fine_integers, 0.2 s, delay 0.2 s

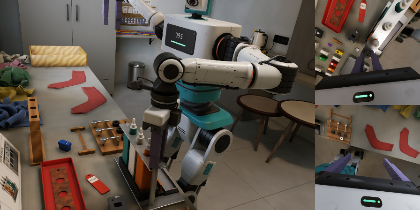R 330 -283 1194, 0 0 -100, 0 -100 0, 128. L 491 413 942, 0 0 -100, -82 -57 0, 25. Base. Camera 844 889 1362, -53 -75 -40, -84 53 10
32990,-28258,119407,31414,-4,1,12800,49122,41295,94207,-27756,14630,-24,2496,0,0,0

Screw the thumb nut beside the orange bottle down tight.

33019,-28248,119406,31414,-5,-1,12800,49147,41327,94207,-20714,23591,-66,0,16,-1,0
